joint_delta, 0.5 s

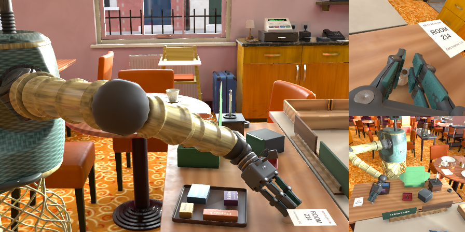R joints 123 74 33 111 -147 -81 -63, 687 -690 851, 35 -75 -56, -91 -41 -1, 17. Torso joints 582. Base. Camera 18 -1481 1408, 37 88 -29, 92 -39 -2

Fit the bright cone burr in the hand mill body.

R527477534517545459473489 B500500500
